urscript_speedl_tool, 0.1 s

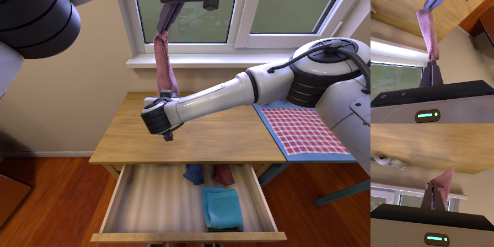R -54 299 458, 4 38 93, -100 0 4, 5. L -71 72 498, -49 65 58, -76 0 -65, 5. Base. Head 0 45. Camera 1286, 0 71 71, 100 0 0

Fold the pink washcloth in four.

speedl(in_tool([0.002, -0.002, -0.007, -0.03, 0.00, -0.03]), a=5) # right
rq_move(223) # right
speedl(in_tool([0.000, 0.000, 0.000, 0.00, 0.00, 0.00]), a=5) # left
rq_move(243) # left
set_base([0.000, 0.000, 0.00])
set_head([0.00, 0.00])
